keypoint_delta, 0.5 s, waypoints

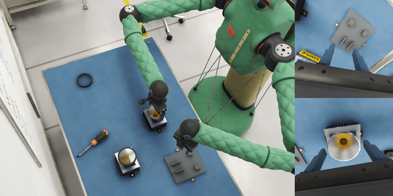R 126 1653 875, 0 100 0, -49 0 87, 98. L 249 1595 651, 0 100 0, 72 0 -70, 48. Base. Camera 1766, 4 87 50, 100 -5 0

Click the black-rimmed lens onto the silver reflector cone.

R423474547505500490494500510 L500500501 B500500500
